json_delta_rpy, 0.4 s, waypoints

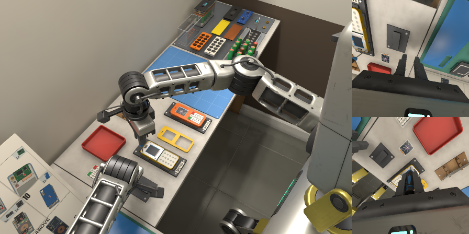R 502 42 106, 0 1 -100, 96 -28 0, 16. L 428 177 61, 20 -7 -98, -22 97 -11, 20. Base. Camera 160 307 759, 38 -48 -79, -76 -65 3

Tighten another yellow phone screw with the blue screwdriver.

{"right": {"position": {"x": 0.1, "y": -3.1, "z": -2.0}, "rotation": {"roll": -0.5, "pitch": -0.2, "yaw": -55.0}, "grip": 0.00}, "left": {"position": {"x": 0.3, "y": -0.1, "z": 0.2}}, "base": {"forward": -0.1, "left": 0.0, "turn_left": 0.0}}
